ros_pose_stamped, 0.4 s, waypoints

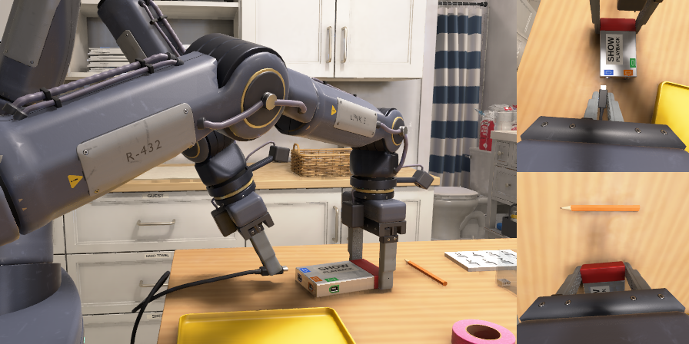R 603 112 14, 0 -1 -100, 10 -100 1, 75. L 444 128 36, 43 2 -90, 2 -100 -1, 15. Camera 256 -543 285, 24 96 -15, 97 -24 0
right_pose: {position: {x: 0.6029, y: 0.1122, z: 0.0144}, orientation: {x: 0.999, y: 0.049, z: 0.000, w: 0.003}}
right_gripper: {position: 0.0749}
left_pose: {position: {x: 0.4437, y: 0.1276, z: 0.0363}, orientation: {x: -0.975, y: -0.011, z: -0.222, w: 0.008}}
left_gripper: {position: 0.0148}

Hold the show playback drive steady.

right_pose: {position: {x: 0.6041, y: 0.1087, z: 0.0135}, orientation: {x: 1.000, y: 0.010, z: -0.001, w: 0.003}}
right_gripper: {position: 0.0648}
left_pose: {position: {x: 0.4481, y: 0.1278, z: 0.0269}, orientation: {x: -0.975, y: -0.011, z: -0.223, w: 0.007}}
left_gripper: {position: 0.0001}
